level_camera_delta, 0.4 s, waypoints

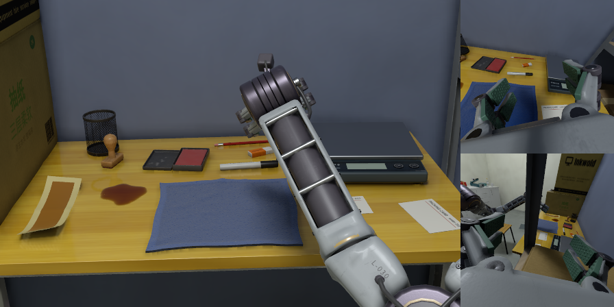R 712 216 1153, -95 17 -25, -22 17 96, 112. L 76 363 1089, 10 40 91, 89 -44 9, 96. Camera 580, -1 38 92, 100 3 0

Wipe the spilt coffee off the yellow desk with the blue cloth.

R500500500500500500500 L456521513480471502496
